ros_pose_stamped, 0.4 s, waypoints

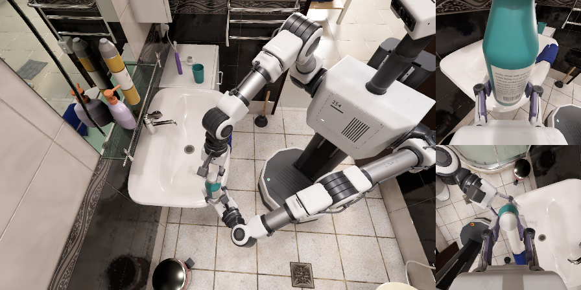R 665 -169 243, 26 14 -95, 49 -87 1, 34. L 666 -177 106, -17 -95 -26, -98 18 -1, 55. Camera 824 57 904, -33 -39 -86, -75 66 -2
right_pose: {position: {x: 0.6647, y: -0.1686, z: 0.2426}, orientation: {x: -0.956, y: -0.251, z: -0.147, w: 0.036}}
right_gripper: {position: 0.0344}
left_pose: {position: {x: 0.6664, y: -0.1772, z: 0.1063}, orientation: {x: 0.505, y: -0.612, z: 0.392, w: 0.465}}
left_gripper: {position: 0.0547}

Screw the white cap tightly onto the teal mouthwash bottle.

right_pose: {position: {x: 0.6654, y: -0.1666, z: 0.2411}, orientation: {x: -0.973, y: 0.178, z: -0.144, w: -0.027}}
right_gripper: {position: 0.0000}
left_pose: {position: {x: 0.6683, y: -0.1779, z: 0.1074}, orientation: {x: 0.509, y: -0.609, z: 0.391, w: 0.466}}
left_gripper: {position: 0.0453}
